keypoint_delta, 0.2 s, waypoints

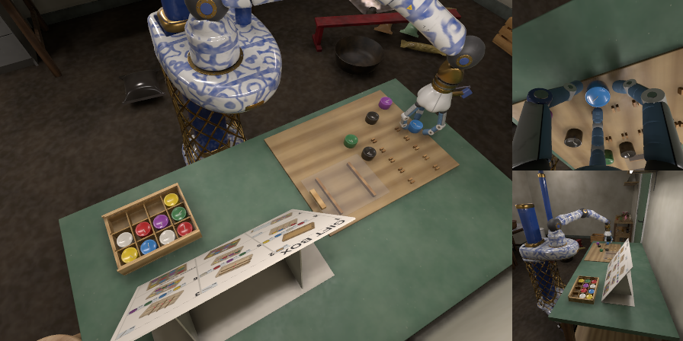R 496 700 600, 0 100 -2, -36 -2 -93, 51, tips 0 -33 147, 29 17 147, -29 17 147. Base. Camera 1511, 0 85 52, 100 0 0

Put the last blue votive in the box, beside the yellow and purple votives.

R500500500496500490504500509t500506500i496498500m505497500 B500500500
